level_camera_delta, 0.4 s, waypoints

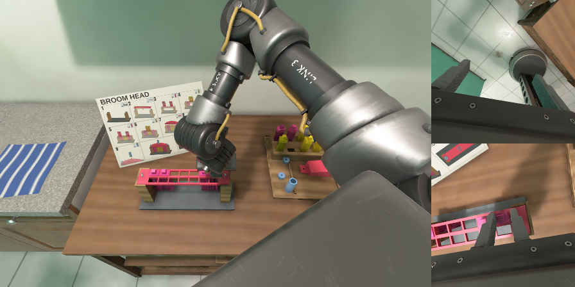R 3 570 378, 1 90 43, 100 -1 0, 26. L -594 331 7, 0 100 0, 87 0 50, 110. Base. Head -30 50. Camera 758, 0 77 64, 100 0 0

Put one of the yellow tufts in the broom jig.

R645493567500501501505 L501500500 B500500500
